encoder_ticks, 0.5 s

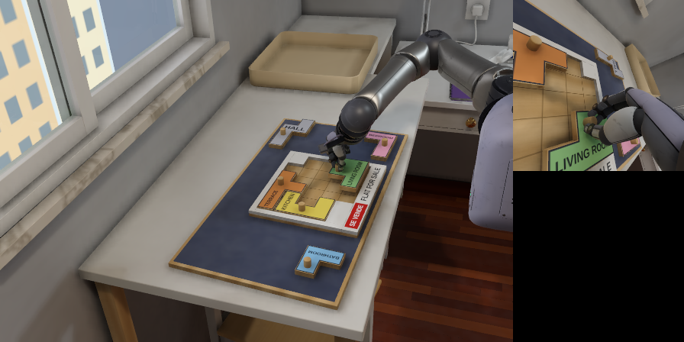R joints 98 58 75 130 -121 -105 120, 418 -193 61, -7 -5 -100, 63 -78 0, 7, tips 13 30 104, 20 50 105, 6 50 105, -8 32 52. Torso joints 746. Base. Camera 152 914 786, 33 -77 -54, -93 -35 -7
3161,2703,2904,3525,674,852,3412,7,13,30,104,20,50,105,6,50,105,-8,32,52,746,0,0,2048

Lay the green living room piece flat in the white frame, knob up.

3152,2715,2888,3536,655,863,3420,0,14,44,100,19,44,103,5,43,102,-8,32,52,746,0,0,2048
